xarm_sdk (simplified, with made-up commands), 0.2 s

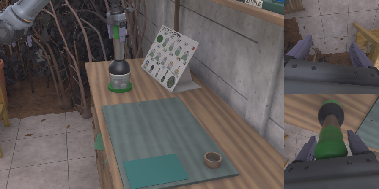R 328 -665 290, 0 0 -100, -69 -73 0, 76. L 666 -11 141, 0 0 -100, 0 100 0, 94. Base. Camera -1179 -843 716, 89 3 -45, 3 -100 0
right.set_servo_cartesian([327.7, -664.8, 289.5, 179.7, 0.1, -43.2])
right.set_gripper_position(688)
left.set_servo_cartesian([666.2, -11.2, 140.5, -180.0, 0.0, 180.0])
left.set_gripper_position(850)
base.move(0.0, 0.0, 0.0)

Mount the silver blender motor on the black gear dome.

right.set_servo_cartesian([306.4, -643.4, 294.6, 179.7, 0.1, -43.2])
left.set_servo_cartesian([666.0, -11.1, 140.4, -180.0, 0.0, 180.0])
base.move(-0.1, 0.0, 0.0)
